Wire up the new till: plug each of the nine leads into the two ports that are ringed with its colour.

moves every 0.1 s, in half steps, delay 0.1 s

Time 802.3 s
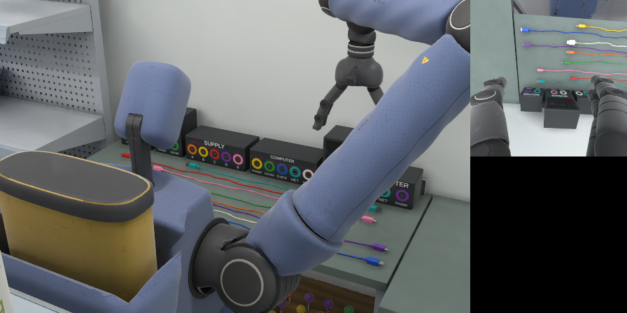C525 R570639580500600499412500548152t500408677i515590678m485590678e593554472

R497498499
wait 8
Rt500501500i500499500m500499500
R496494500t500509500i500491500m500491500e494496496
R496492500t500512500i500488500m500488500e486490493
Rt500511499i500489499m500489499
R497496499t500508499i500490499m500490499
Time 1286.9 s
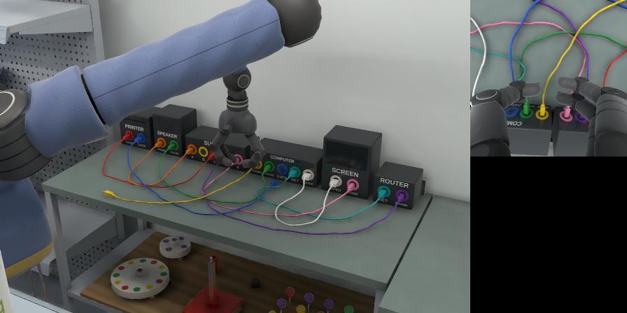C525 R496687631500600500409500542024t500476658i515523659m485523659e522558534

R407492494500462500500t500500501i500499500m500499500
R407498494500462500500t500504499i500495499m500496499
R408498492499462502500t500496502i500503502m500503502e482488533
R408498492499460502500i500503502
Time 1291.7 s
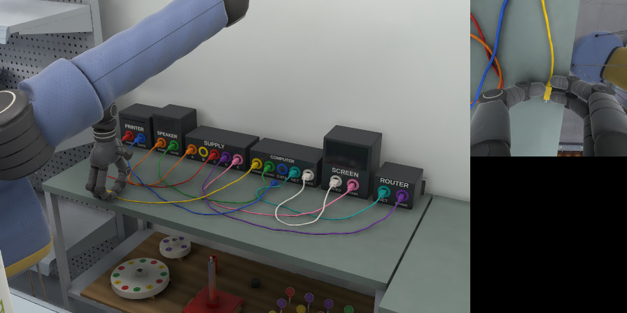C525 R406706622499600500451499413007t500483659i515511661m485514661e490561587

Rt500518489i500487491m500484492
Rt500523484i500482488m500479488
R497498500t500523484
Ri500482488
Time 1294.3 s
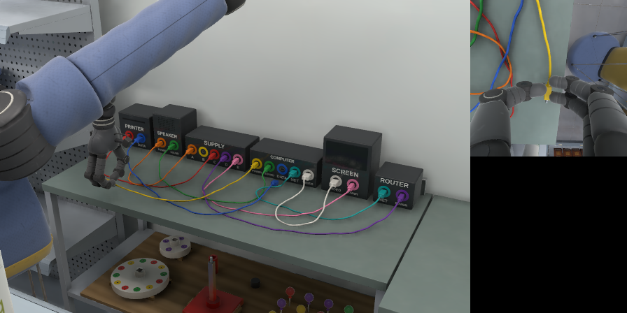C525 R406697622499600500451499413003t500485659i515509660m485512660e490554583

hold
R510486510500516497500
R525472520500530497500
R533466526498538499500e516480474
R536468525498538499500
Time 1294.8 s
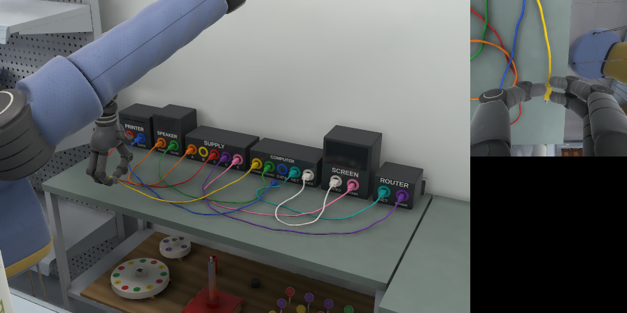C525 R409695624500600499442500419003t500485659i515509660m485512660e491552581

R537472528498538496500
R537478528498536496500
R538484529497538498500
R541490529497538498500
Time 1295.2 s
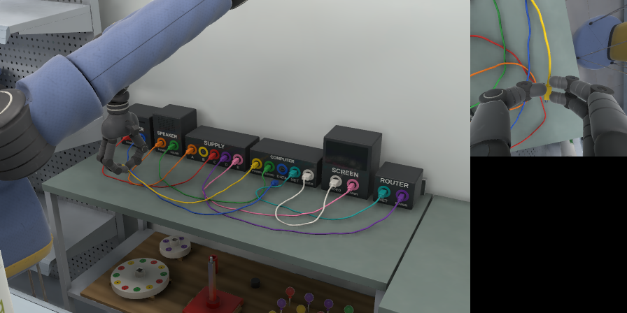C525 R417689630501600498422500438003t500485659i515509660m485512660e493549577

R543494530497538498500
R544496531497538498500e514510490
R545496529498538499500e512508489
R543496530498536499500
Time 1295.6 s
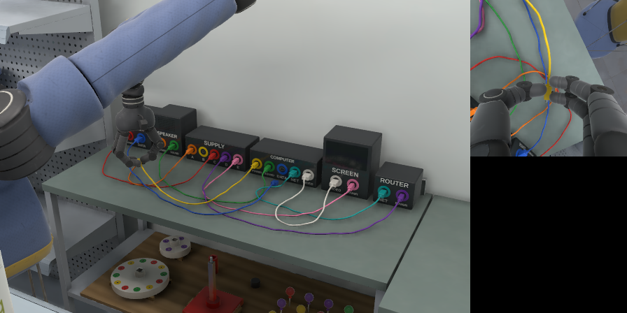C525 R427688636501600494407499462003t500485659i515509660m485512660e496551575

R543498530497536498500
R544498531497538498500
R547498530498538499500
R545498529498536499500
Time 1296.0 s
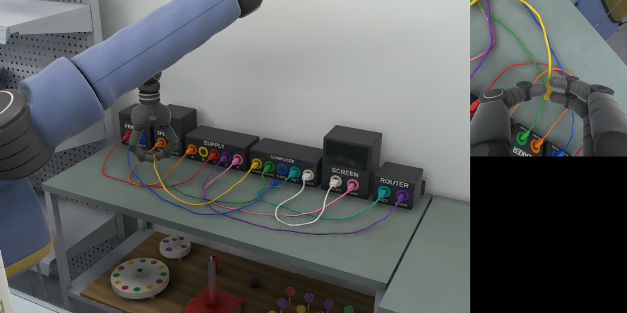C525 R437688643500600492401499489003t500485659i515509660m485512660e498554574

R546502532498536499500e508518499
R548506536498538499500e505520503
R552514541497538500500e507530507
R554522545497536500500e508538510
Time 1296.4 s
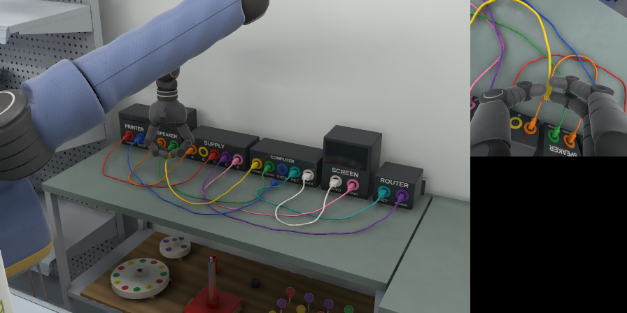C525 R448689650498600490401499516003t500485659i515509660m485512660e501557573

R554528545498532499500e504540515
R547528540498528499500e501538516
R527516524500518500500
R507506507
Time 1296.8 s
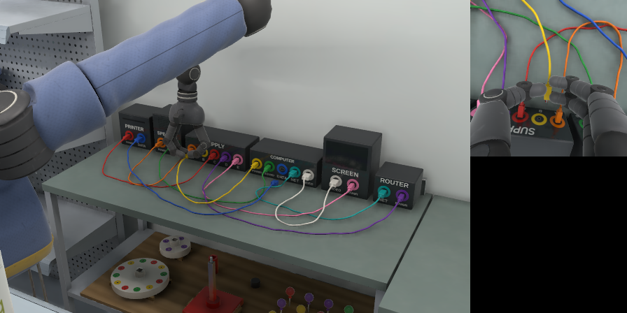C525 R459695659494599489408499540003t500485659i515509660m485512660e501565575

hold
hold
hold
hold
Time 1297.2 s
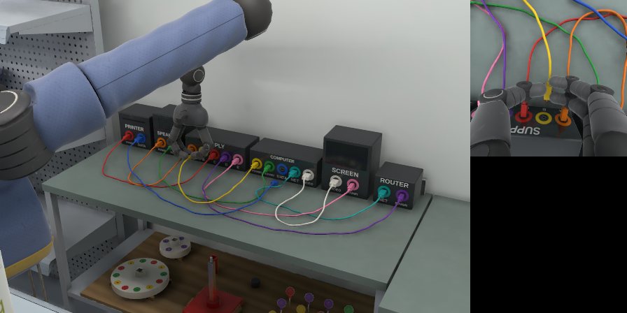C525 R460696660494599489410499543003t500485659i515509660m485512660e502566575

hold
hold
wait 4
R505496511
R510494521
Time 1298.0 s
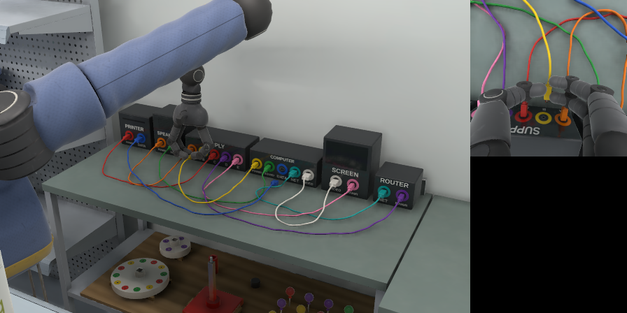C525 R461696660494599489409499542003t500485659i515509660m485512660e502566575

R513494526
R513494524
R511494520
R507496515
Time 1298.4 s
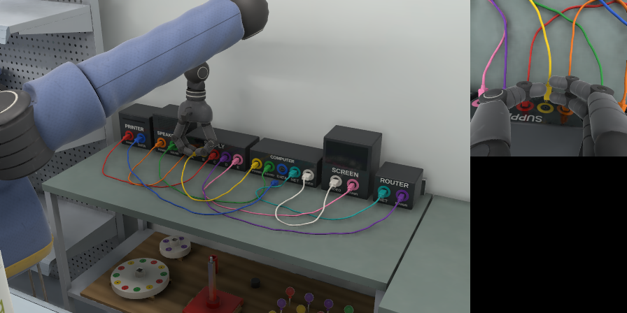C525 R464695665494599489409499542003t500485659i515509660m485512660e500566578

R502502511
R501506508
R500508507
R501508506
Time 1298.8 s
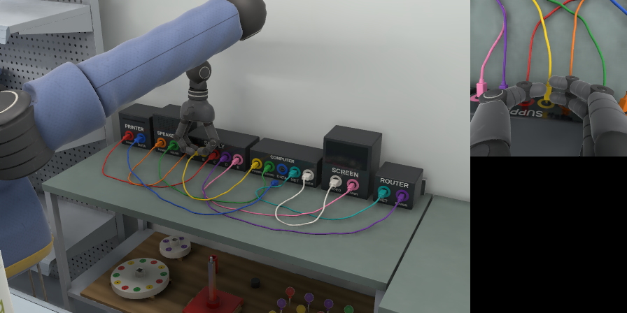C525 R465696668494599489409499542003t500485659i515509660m485512660e499567579

R501506506
R502504504
R502502501
R503502500
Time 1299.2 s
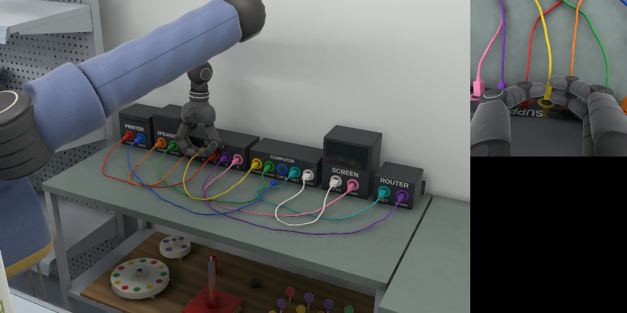C525 R466698669494599490409499542003t500485659i515509660m485512660e499568580

R498500503
R494500505
R497500505
R501500506
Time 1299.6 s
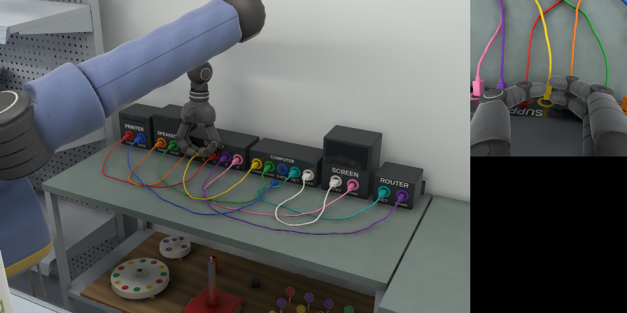C525 R466698669494599490409499542003t500485659i515509660m485512660e498569580

R503500507e489498512
R503500507e489498512
R503500507
hold
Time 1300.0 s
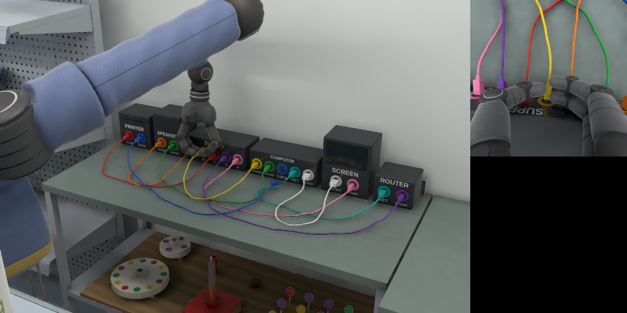C525 R466697669494599490409499542003t500485659i515509660m485512660e498568581

hold
R503500509502500497500
R505500513503500495500
R507502515506500495500
R507502517506500495500
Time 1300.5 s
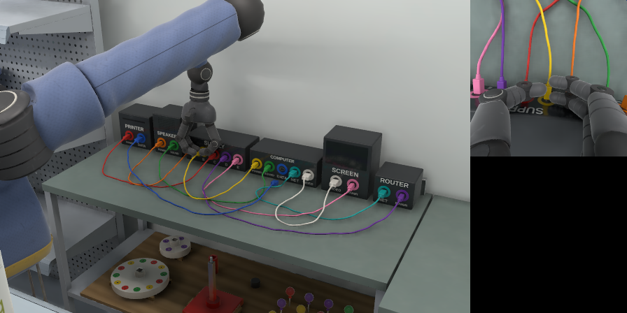C525 R466698670495599491409499542003t500485659i515509660m485512660e498568580

R509502518506502495500
R509502518505502496500
R507502517505500496500
R509502518
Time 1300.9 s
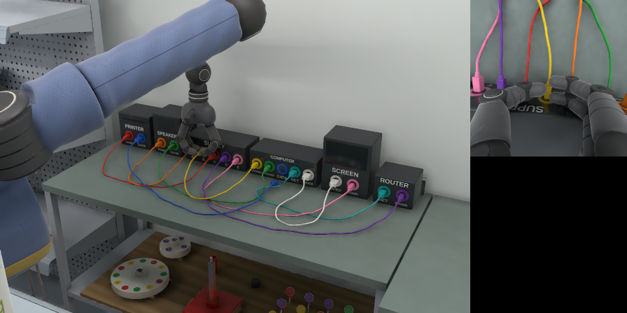C525 R467698670497600496409499542003t500485659i515509660m485512660e500568579

hold
Rt500524483i500480487m500479487
hold
hold
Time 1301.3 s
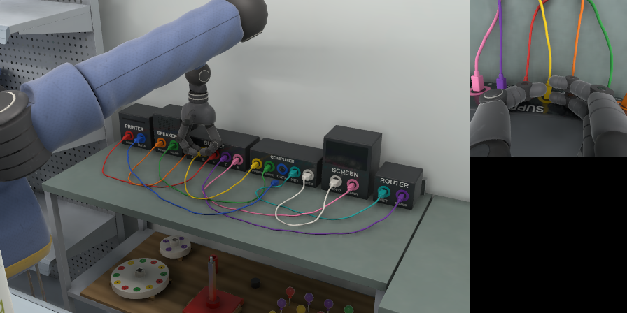C525 R467698671497600498409499541003t500485659i515510661m485512660e500568578

R503500509t500521485i500483489m500482489
R499498504t500509492i500495494m500493494
R497498500t500495499i500509499m500507499
R496498499t500489501i500514500m500512500
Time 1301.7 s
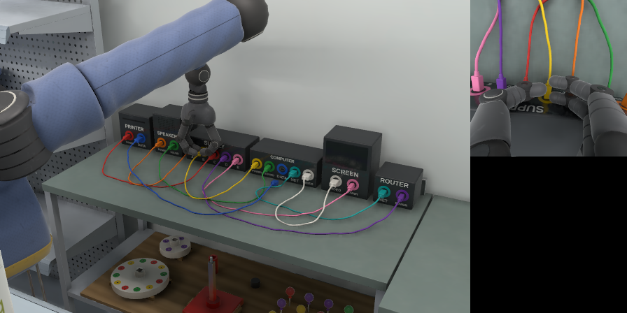C525 R467698671498600498409499541003t500485659i515510660m485512660e500568578

R496494499t500487502i500515501m500513501
R496490499498502499500t500488503i500508501m500513502
R496482499t500492501m500510501
R495476497
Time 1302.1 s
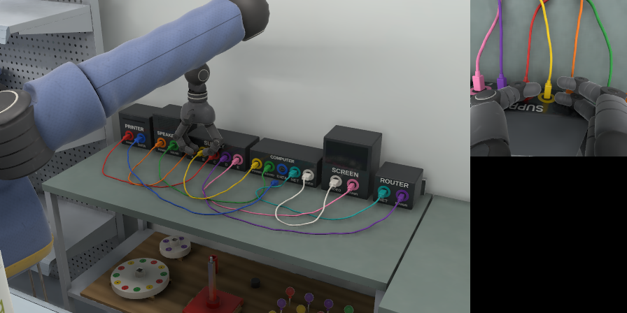C525 R467697671498600497409500542027t500474659i515524660m485524660e500567578

R488470482t500501499
R480472466501502498500t500504499m500498500
R473482452501506498500m500496500e518486471
R467494443503508500500m500495500
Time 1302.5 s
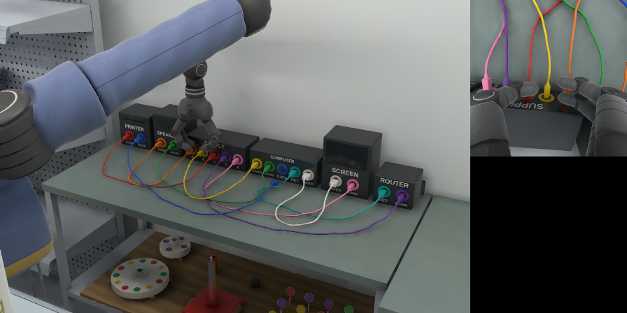C525 R465692667499600498410500543032t500472659i515524660m485529660e502564574

R465500442503506500500t500501500
R471500448502506497500
R480500469501504498500
hold
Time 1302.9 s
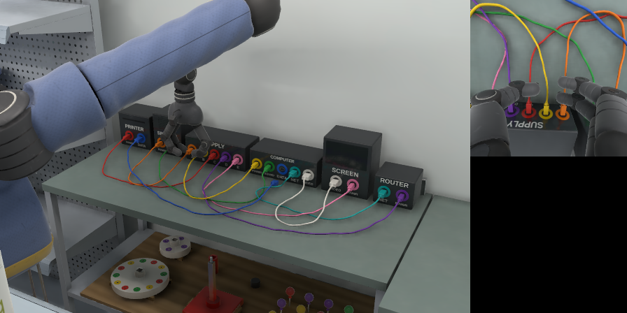C525 R459692655500600500412500547027t500474659i515524660m485524660e506562568

hold
R497498500
R501494496t500503500i500496500m500496500
R516476487t500504500i500495500m500495500
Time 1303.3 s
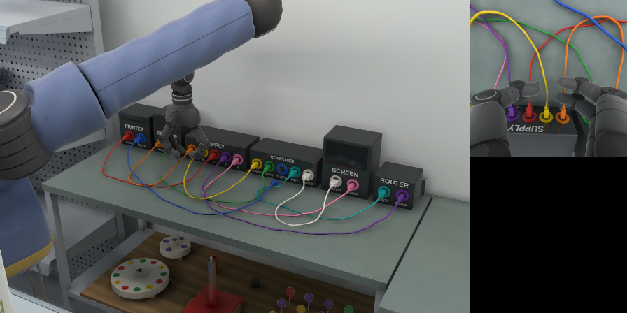C525 R458692654500600500412500548027t500474659i515524660m485524660e507563567

R537462475500498500500t500504500i500495500m500495500e517476461
R560468459t500501500i500499500m500499500e528478442
R578484447t500503498i500496498m500496498e539494430
R590494441t500502500i500499500m500499500e542500422
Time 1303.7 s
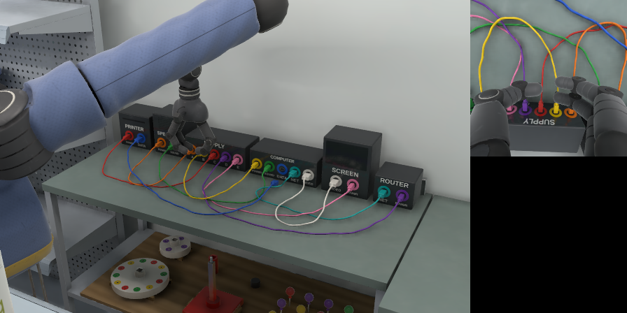C525 R465687649500600500412500547019t500478659i515519660m485519660e510558559

R593496443498498499500t500503499i500496499m500497499
R591498444t500507496i500493497m500494497
R589498443t500500501i500501501m500501501e535504422
R590500441500498500500t500498502e531504424
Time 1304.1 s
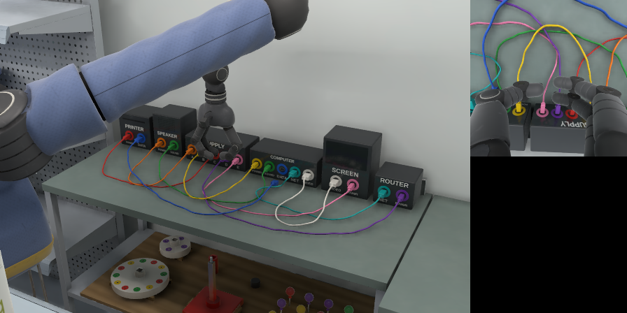C525 R485686637500600500411500546010t500482657i515515659m485516658e519558542

R590502441m500504502e528510429
R586518443e525518437
R583532448i500501500e523526446
R570544456e520532460
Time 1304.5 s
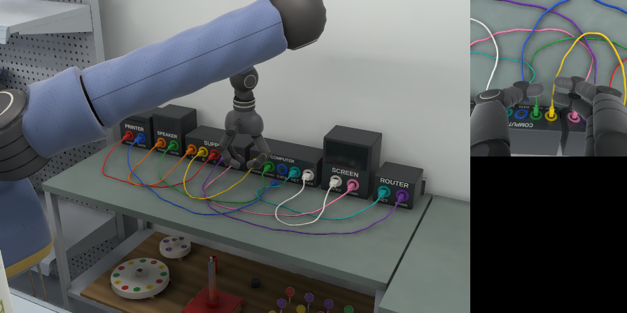C525 R504688625499600500411499545015t500480659i515518660m485518660e525559526

R553546466500498497500
R529530479
hold
R496496499
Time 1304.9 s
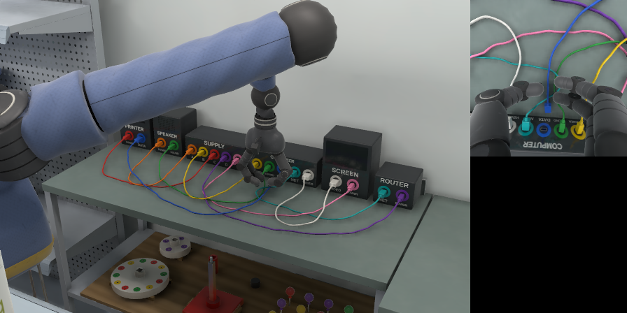C525 R517697617500600500410500544016t500480659i515518660m485518660e528565519

hold
hold
hold
R498508499
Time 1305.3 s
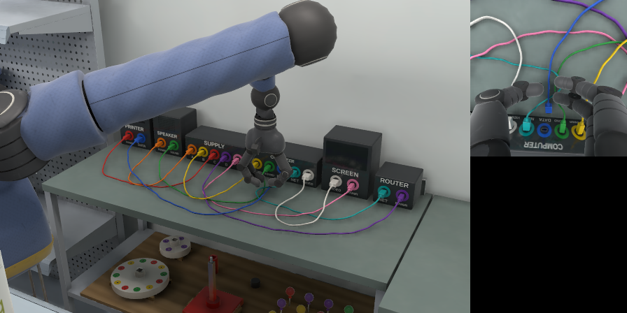C525 R517697617500600500410500544016t500480659i515519660m485519660e528564519

R499518502
R499522502
R499520502
R497520500
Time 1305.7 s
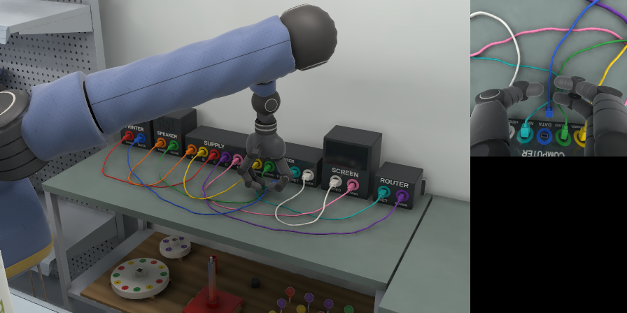C525 R517701617500600500410500544016t500480659i515519660m485519660e529567520

R497520500
R498512499
hold
hold
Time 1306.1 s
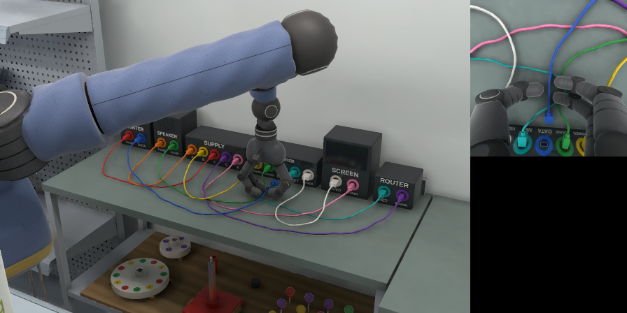C525 R517705617500600500410500544016t500480659i515519660m485519660e529569521

R497496500
hold
hold
hold
R497496500
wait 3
Rt500505500i500495500m500495500
hold
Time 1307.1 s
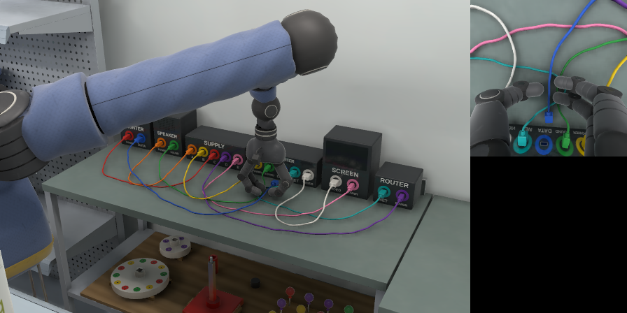C525 R517705617500600500410500544015t500480659i515518660m485518660e529569521

Rt500505500i500495500m500495500
Rt500504500i500495500m500495500
Rt500503500i500495500m500495500
Rt500504500i500495500m500495500
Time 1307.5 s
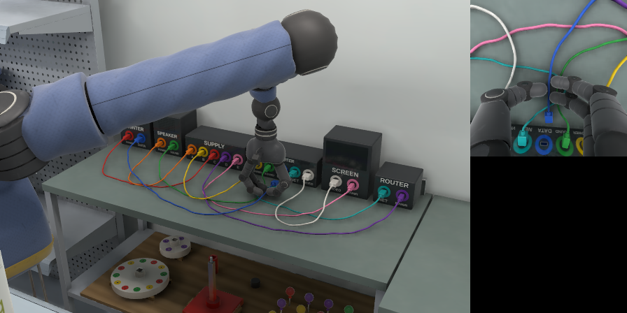C525 R517705617500600500410500544003t500487659i515512660m485512660e529569521

Rt500504500i500494500m500495500
Rt500504500i500494500m500495500
Rt500505499i500494499m500494499
Rt500502498i500497498m500497498
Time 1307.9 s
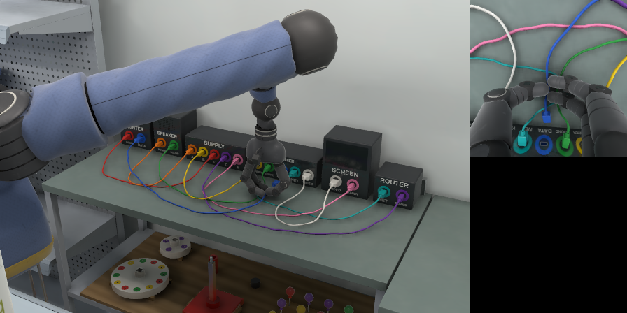C525 R517705617500600500410500544000t500489660i515507662m485508661e529569521

Rt500506495i500494496m500495496
Rt500510493i500492495m500492495
Rt500511494i500491495
Rt500510494
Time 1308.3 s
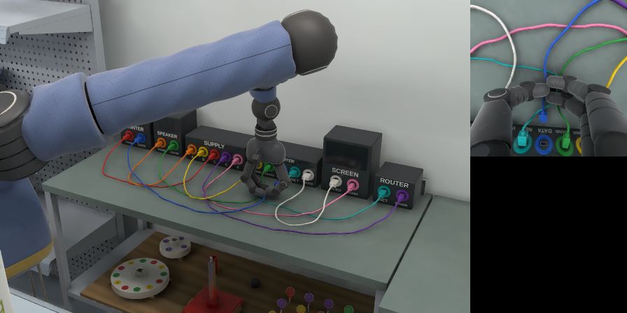C525 R517705617500600500410500544000t500490659i515506661m485505659e529569521

hold
Rm500493496
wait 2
R497496500
R499494502
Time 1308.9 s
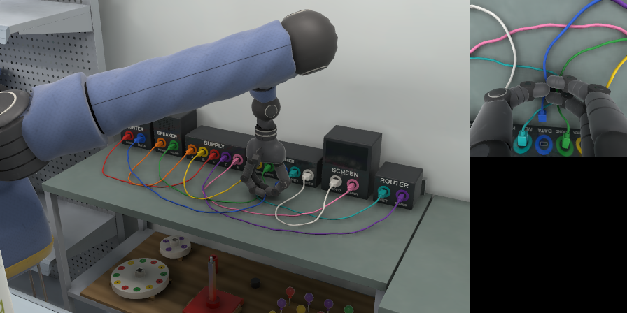C525 R517705617500600500410500544000t500490659i515506661m485505660e529569521

R499488504
R499482504
R499482504e498492503
Re499496502
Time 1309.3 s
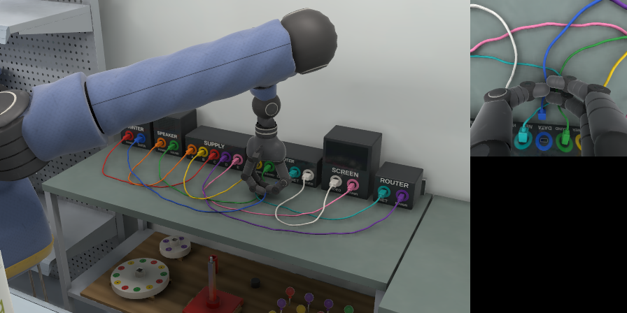C525 R517703618500600500410500544000t500490659i515506661m485505660e529569521

hold
hold
hold
hold
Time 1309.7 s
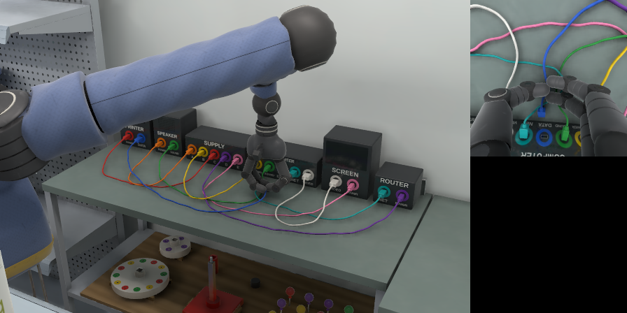C525 R517702619500600500410500544000t500490659i515506661m485505660e529567521

R499480504
R503464509
R504456512
R504456512
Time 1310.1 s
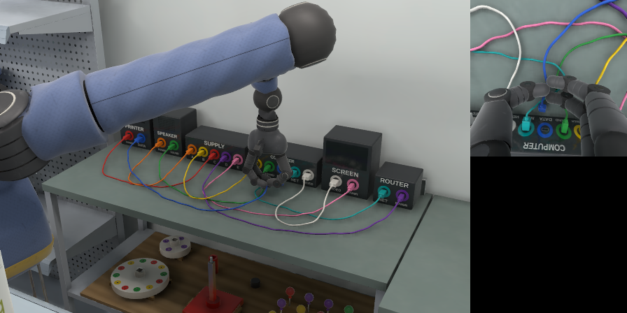C525 R518698620500600500410500544000t500490659i515506661m485505660e528566521

R504454512i500492495e493480503
R503456509e492478504
R503456507e493480503
R502456501e496482495
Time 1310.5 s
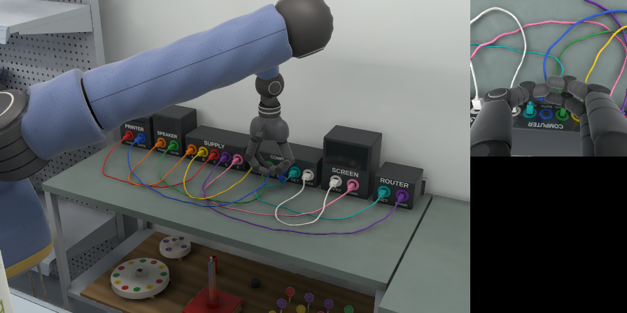C525 R520689622500600500410500544000t500491659i515506661m485505660e527561521

R500458493e498486489
R499462484e500488483
R497476476e502494480
R497490469e506500470
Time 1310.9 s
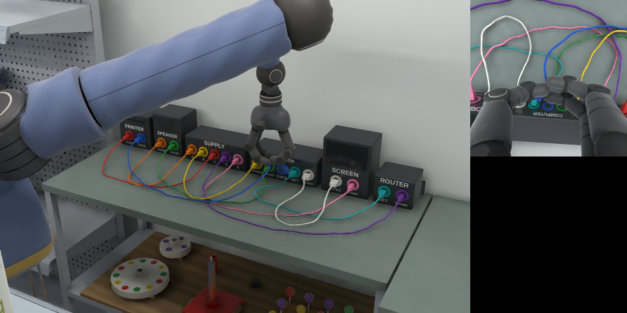C525 R520682620500600500410500544000t500491659i515506661m485505660e526557519

R497498466e508506467
R497500469e507506473
R497500481499500502500
hold
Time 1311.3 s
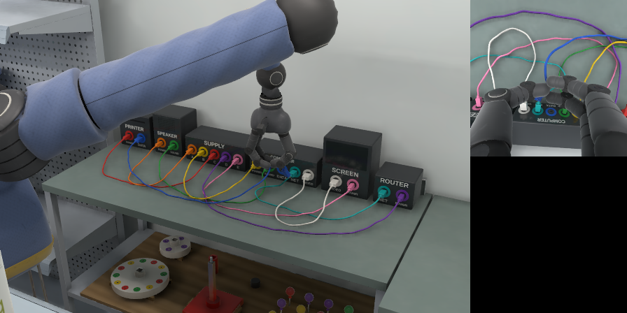C525 R520682613500600500410500544000t500491659i515506661m485505660e527556512

hold
hold
hold
hold
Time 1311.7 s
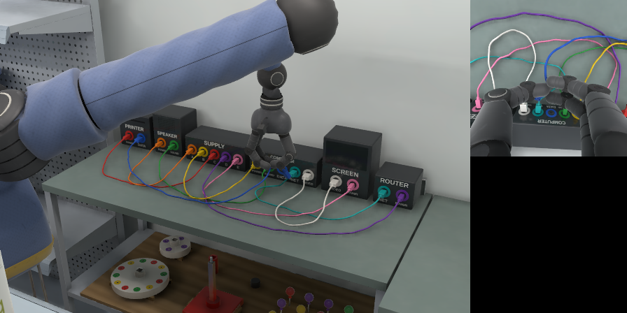C525 R520682613499600500410500544000t500491659i515506661m485505660e527557512

R495496497
R486500488500502500500
R476506476
R472512471501502498500
